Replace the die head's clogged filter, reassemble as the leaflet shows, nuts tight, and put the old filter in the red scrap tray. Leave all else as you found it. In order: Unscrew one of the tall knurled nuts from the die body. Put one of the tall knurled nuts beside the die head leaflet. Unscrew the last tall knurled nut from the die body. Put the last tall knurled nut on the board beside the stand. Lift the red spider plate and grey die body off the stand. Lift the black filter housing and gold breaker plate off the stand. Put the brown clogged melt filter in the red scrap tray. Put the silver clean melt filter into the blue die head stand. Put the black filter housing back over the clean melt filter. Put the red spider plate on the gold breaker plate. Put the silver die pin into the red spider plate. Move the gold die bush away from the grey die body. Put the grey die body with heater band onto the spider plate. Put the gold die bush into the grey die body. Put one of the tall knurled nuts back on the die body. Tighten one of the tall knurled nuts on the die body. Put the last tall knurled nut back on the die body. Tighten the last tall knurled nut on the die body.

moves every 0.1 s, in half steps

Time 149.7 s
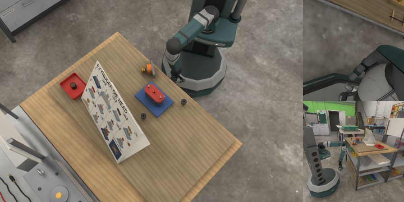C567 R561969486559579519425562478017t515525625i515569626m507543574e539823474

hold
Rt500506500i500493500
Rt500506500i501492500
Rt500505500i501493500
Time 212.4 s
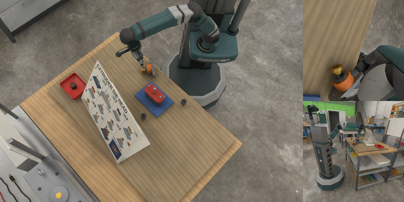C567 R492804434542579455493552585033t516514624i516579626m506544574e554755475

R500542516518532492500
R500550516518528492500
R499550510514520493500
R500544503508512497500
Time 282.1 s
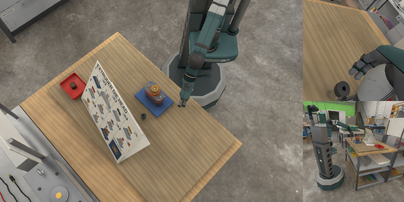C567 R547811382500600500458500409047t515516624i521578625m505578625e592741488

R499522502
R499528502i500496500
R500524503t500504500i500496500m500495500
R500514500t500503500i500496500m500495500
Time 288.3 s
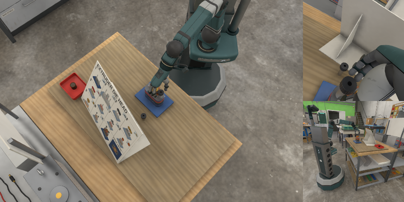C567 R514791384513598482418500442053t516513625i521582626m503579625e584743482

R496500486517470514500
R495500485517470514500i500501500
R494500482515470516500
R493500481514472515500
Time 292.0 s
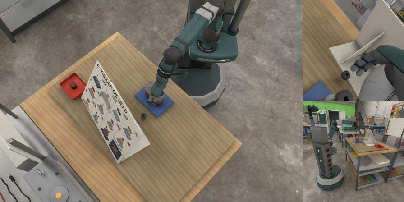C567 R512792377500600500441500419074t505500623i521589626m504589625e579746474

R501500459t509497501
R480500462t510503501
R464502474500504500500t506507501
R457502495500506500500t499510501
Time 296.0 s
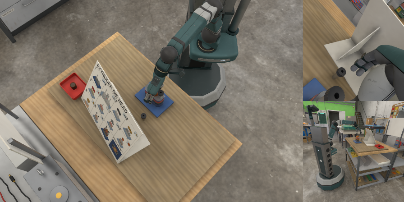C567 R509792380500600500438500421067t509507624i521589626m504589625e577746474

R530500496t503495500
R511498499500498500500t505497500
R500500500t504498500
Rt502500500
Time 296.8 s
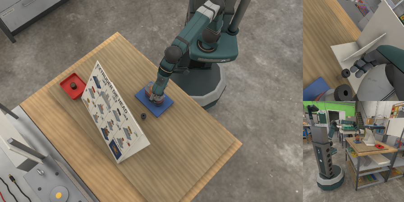C567 R512791380495600502446499416063t515507624i521585626m504584626e580745476

R513502509508474515500i500496500m500494500
R515502510510474516500i500496500m500495500
R514500512510474516500i500495500m500494500
R511500509508478515500i500495500m500494500
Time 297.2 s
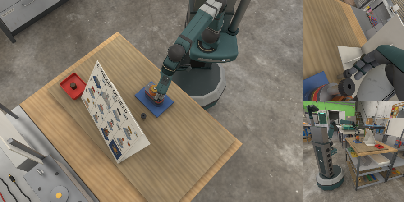C567 R514792383482598507463500407058t515506624i521580626m504577626e583744479

R508500507506484511500i500495500m500494500
R505500504503492505500i500495500m500494500
Ri500494500m500494500
Ri500494500m500494500
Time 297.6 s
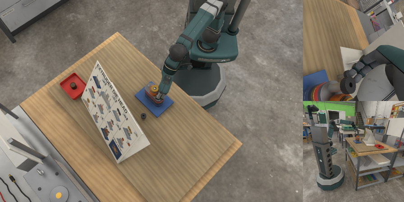C567 R515792384478597507468500405051t515506624i521573626m504570626e584743480

R500500500500500500500i500494500m500494500
R500500500i500494500m500494500
Ri500494500m500494500
Ri500494500m500494500
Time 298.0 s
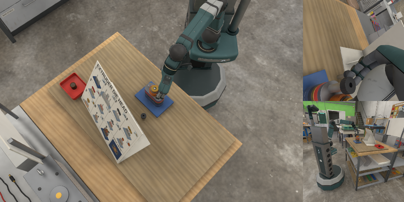C567 R515792383478597507468500405044t515506624i521566626m504563626e584743480

Rt500503500i500498499m500498499
Rt500512500i500494498m500497498
R502500501501502498500t501523498i499488495m500493496
R499500502497512492500t502533494i499480493m500489495
R497498503495522485500t502529493i499480492m500489495
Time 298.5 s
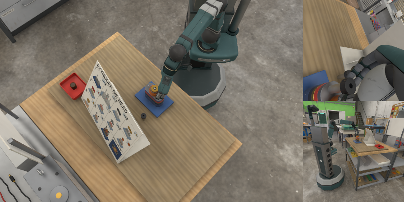C567 R515792383481598507465500406022t516525623i521563624m504560624e583743480

R498496506492528482500t502524493i499476492m501485495
R498496506490530481500i499476492
R498496506489530482500
R498498509489530482500t504524492
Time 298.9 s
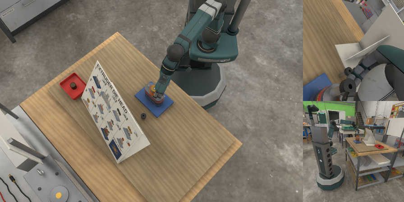C567 R515792383495600503447500415020t515525623i519561625m505559625e582744479

R498500509489532482500t504525491
R498500509487532481500i500477490
R501500508486530483500
R501500508485530484500
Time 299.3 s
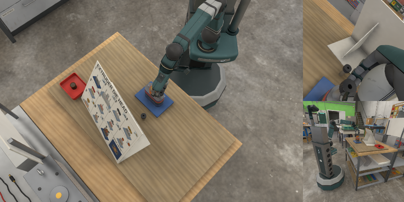C567 R514792383506600493430500429020t515524623i516561625m505558625e583743480

R501500511483530486500
R502500510485528487500
R503500508491518489500
hold
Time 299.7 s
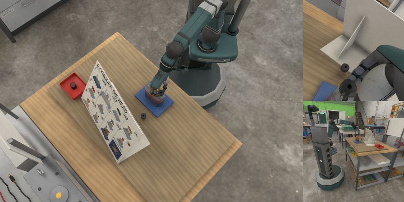C567 R514792383512597481418499442020t514524623i517561625m505558625e584743482

R503500505
hold
Rt504520495i503480493m500490497
Rt501507499i501494498m500497499
R503502505t500499500i499501500m500501500
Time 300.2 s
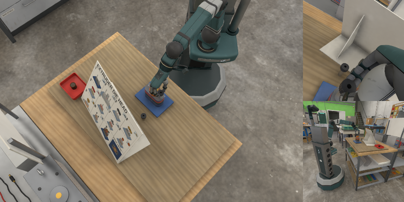C567 R514792383513597481418500443021t514524623i519561626m504559625e584743482

R505502504t500497500i497503500m500503500
R505500504t500495500i498504500m500504500
R503498503t500487500i500516499m500516499
R502494501t501492501i503517498m500519499
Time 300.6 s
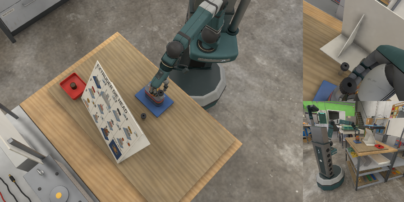C567 R515792384513597481418500443034t514519624i517569626m504566625e584743483

R500480500t501497501i503513499
R497464497i503503500m500505501
R491444489503496503500i502498500
R478436476506490505500i501497500m500497500
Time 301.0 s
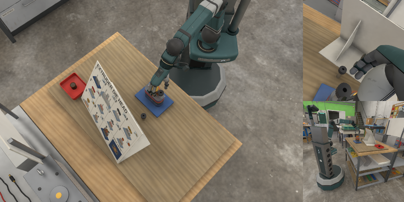C567 R514784383513598482418500442049t515515624i520580625m504580625e583743481

R458462453511484509500m500498500
R444500436512478513500
R440536432512476513500
R446558440511478512500
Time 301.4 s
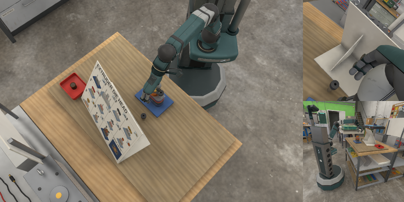C567 R503782372507599492428500431047t515516625i521578625m504578625e572750467

R452576451509482511500
R460588460508484509500
R472592471505488507500
R482590482503492505500
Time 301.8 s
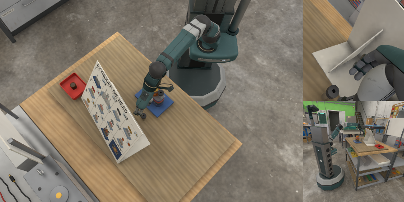C567 R494800364501600499436500423047t515516625i521578625m504578625e564757458

R491572489
R497548497
R500524500
R500508500
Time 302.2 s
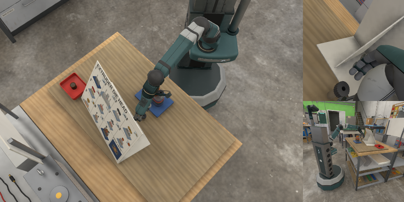C567 R493811362500600500438500422047t515516625i521578625m504578625e563758457

hold
hold
R502510501t500505500i500496501m500495500
R500522503
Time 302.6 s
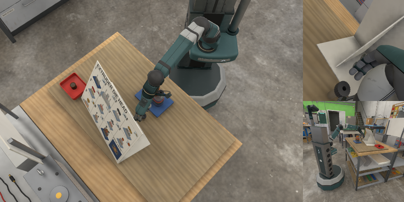C567 R493812362500600500438500422046t515516625i521578625m504577625e563758457

R499526502i500496500m500495500
R500522500501500498500t500504500i500494500m500495500
R500514500t500504500i500494500m500495500
Rt500504500m500495500
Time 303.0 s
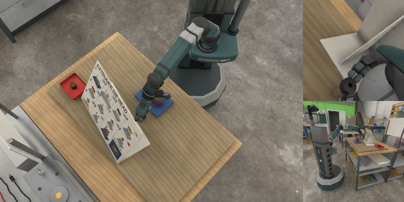C567 R493817362500600500438500422034t515522625i521571626m504570625e563759456

Rt500505500i500494500m500495500
Rt500505500i500494500m500495500
Rt500505500i500494500m500495500
Rt500500499i500499500m500495500
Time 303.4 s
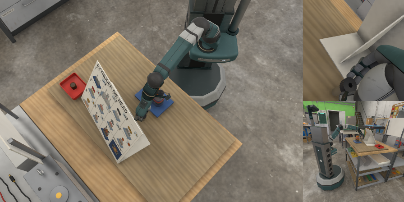C567 R493817363500600500438500422025t515525625i521566626m504564626e563759456

Rt500503499i500496499m500499499
Rt500509498i500493498m500498499
Rt501515496i500490497m500497498
Rt501514497
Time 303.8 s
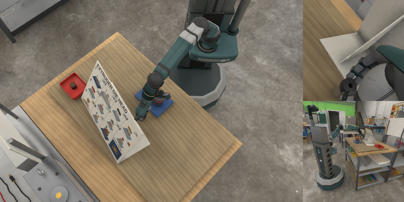C567 R493817363500600500438500422023t515526624i521565626m504564625e563759456

R502496501
R502478501
R500456503t501513497
R500428513500502500500
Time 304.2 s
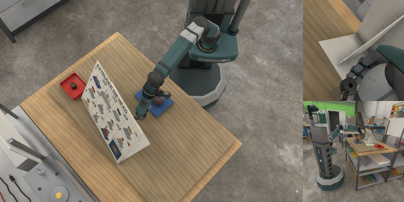C567 R493813363500600500438500422022t515527624i521564626m504563625e563758457

R502410525t502515496i499490497m500496498
R504400541500504500500t502516496i499489497m500495498
R505406552500506500500
R508414565500506500500t502517496
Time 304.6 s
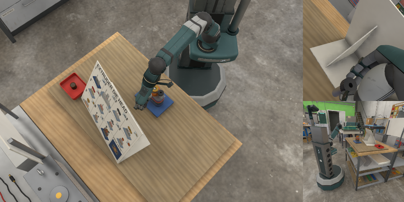C567 R494793371500600500435500424022t515527624i521565626m504563625e566754462

R510424574500506500500i499488496
R515436584500508500500
R517452591500510500500
R518486589501510498500
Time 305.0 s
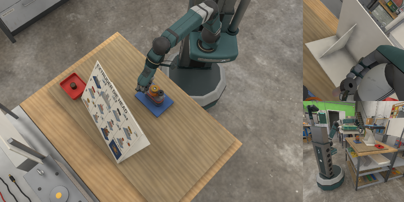C567 R497780388500600499431499428022t515527625i521564626m504563625e574747474

R517520578501508498500
R511538552
R505538525
R499526504
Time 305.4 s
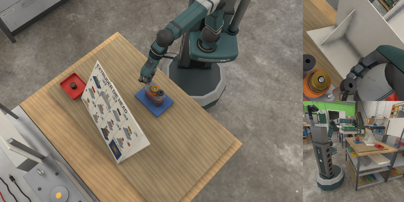C567 R500786399500600500428500430022t515527625i521564626m504563625e581743483

hold
R499500502500500500500
hold
hold
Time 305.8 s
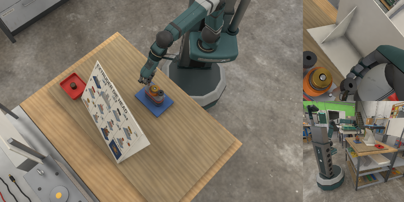C567 R500787399500600500428500431022t515527625i521564626m504563625e581743483

R503502500
R504506501
R504510501
R502512501
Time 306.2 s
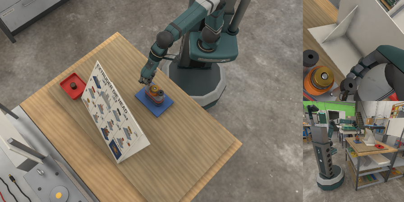C567 R500789399500600500428500430022t515527625i521564626m504563625e582743484

R500508500
hold
hold
R500502500
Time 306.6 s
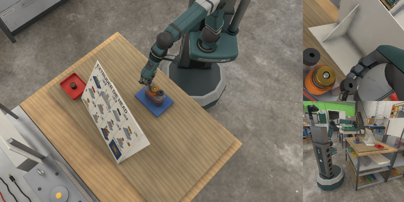C567 R500790399500600500428500430022t515527625i521564626m504563625e582743484

R499506502498502499500
R497506503494512495500
R497502503488524490500
R498500506483530486500t500516495
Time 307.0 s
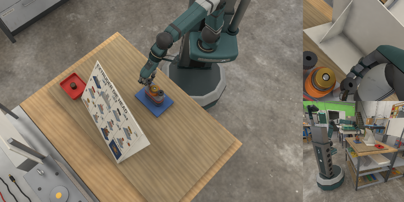C567 R500791399505600494421500439022t515528624i521565626m504563625e582743484

R498500506482532487500
R499500507481532489500
R499500507479530490500
R499500507478530489500
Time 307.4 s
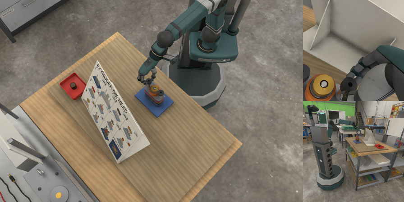C567 R500791400510597478409500458022t515528624i521565626m504563625e584742486

R499500507478528492500
R500496506485518495500
R500494503494508498500
R500494503
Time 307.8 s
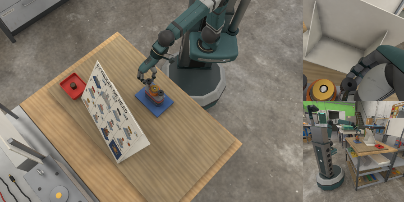C567 R500791400511594468405500469022t515527624i521565626m504563625e586742488

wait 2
Rt501508498i500493498m500498499
R502498501t499500500i500499500m500499500
R502500501t500498500i500502500m500502500
R500500500502498501500t500496500i499504500m500504500
R500502497510488503500t500490500i499511499m500512500
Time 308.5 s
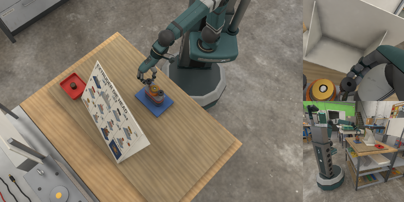C567 R500790400511594468405500469027t515525624i521568626m504565625e586741488

R500502494519476509500t500478499i500523498m500523500
R499502492523470510500t500481500i500520499m500521500
R498498490522470511500i501512500
R493500486519470511500m501505500
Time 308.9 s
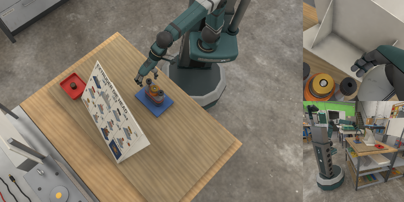C567 R499791399509598485413500451068t515505624i521589625m503588625e583742485

R492500485518470513500t500499500
R490500484518470513500
R490500484515472513500
R489502485509482508500
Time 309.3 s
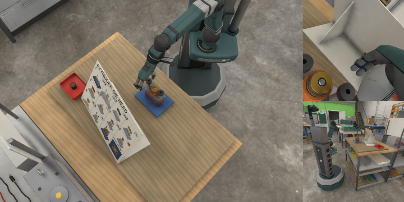C567 R497791397501600498426500433070t515504624i521590625m504589625e579744481

R489504491
hold
hold
hold
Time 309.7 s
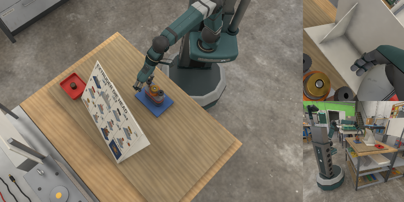C567 R496791395500600500428500431071t515503624i521589625m504589625e577744479

R506502481500496500500t500502500
R507502464500492500500
R494502458t502504500
R476500463
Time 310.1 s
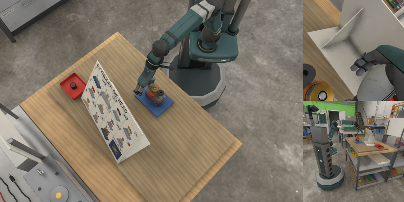C567 R496791389500600501430501428075t518499624i521589625m504589625e575746476

R460500482499504502500t500508501
R456500502499506502500t496509501
R466500524500506500500t491507501
R484502537500506500500t489502500
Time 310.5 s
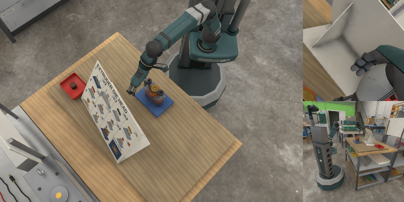C567 R488792391501600500427501432062t519512625i521589625m504589625e570748473

R509502539t490497499
R527500533t494494499
R538500517500496500500t497491499
R542498497500494500500t501490500
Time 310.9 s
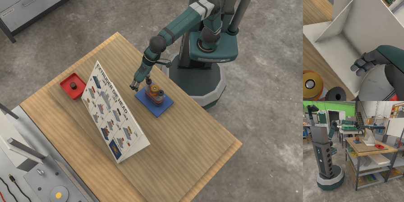C567 R493792396500600500427500431066t507508624i521589625m504589625e576745478

R534498476500492500500t504491500
R519498463500494500500t507495500
R496502459500496500500t509499500
R475500465t509504501
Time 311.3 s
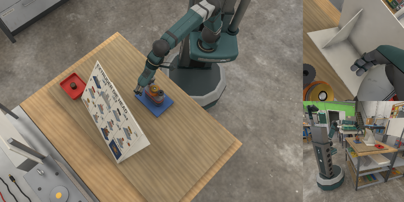C567 R496791389500600500430500428078t517497624i521589625m504589625e575746476

R460502482500504500500t504507501
R456500502500506500500t498508501
R466500524500508500500t493509501
R480500538499506502500t490506501
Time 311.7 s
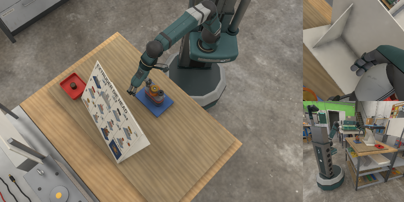C567 R488791390501600500427500432064t526510625i521589625m504589625e571748473

R506502542499504502500t488499500
R527502533t487494499
R542502515502496501500t491489499
R545502497502492501500t496488499
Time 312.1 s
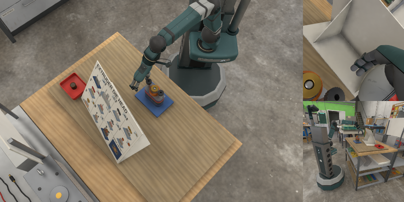C567 R493792396500600500427500432066t507509624i521589625m504589625e576745479

R534500476500492500500t501490499
R519500463500494500500t505494500
R496500459501496498500t508498501
R476500463t509503501
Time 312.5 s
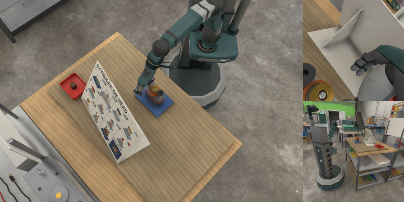C567 R496791389500600501430501428080t515494623i521589625m504589625e575746476

R460502479500504500500t505507501
R456502502499506502500t499510500
R463500524499508502500t493509500
R479502537499506502500t487508501
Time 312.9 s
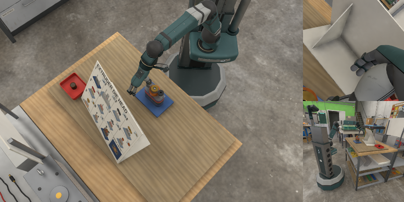C567 R488791391501600500426500432064t527510624i521589625m504589625e571748473

R504502541t483501501
R529502533t487495500
R544500514500496500500t492492499
R544500495500494500500t497491499
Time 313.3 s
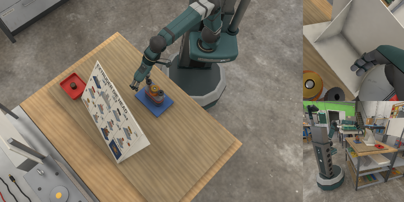C567 R493792396500600500427500432066t507508624i521589625m504589625e576745479

R532500475500492500500t502492500
R517500462500492500500t505495501
R496500459t508499501
R476500463t510504501
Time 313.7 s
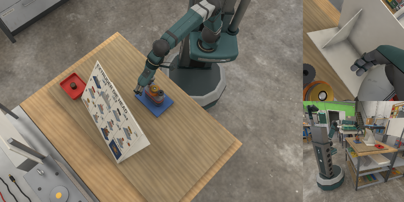C567 R496791389500600500430500428080t514494623i521589625m504589625e575746477

R462502480500504500500t506509501
R455502501500506500500t500511501
R465500522500506500500t494510501
R479502537500506500500t491508501
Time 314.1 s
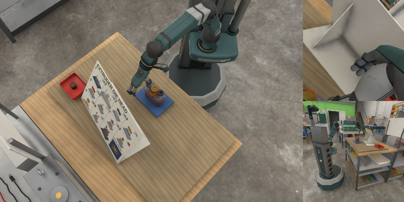C567 R488791390501600500427501432064t526510625i521589625m504589625e571748473

R503502542t488501500
R527502533t487495499
R542502515499496502500t490490499
R545500499499494502500t495487499
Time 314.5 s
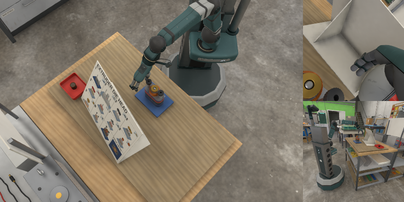C567 R493792396500600500427500432063t506511623i521589625m504589625e575745478

R531500495t501488500
R511500496501498498500t506491500
Rt506496501
R499500502500500500500t505501501
